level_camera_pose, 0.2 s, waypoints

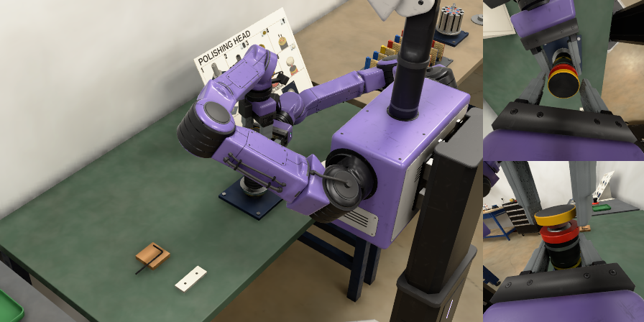R 48 1069 1341, -49 8 -87, -87 0 49, 55. L 48 1011 1342, 0 100 0, 54 0 -84, 68. Base. Camera 1215, 1 63 78, 100 -1 0
R512767585451508413413500549055 L512753586500600500554500416068 B500500500

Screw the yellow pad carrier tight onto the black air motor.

R512768585451509413413500549040 L512753586500600500594500466068
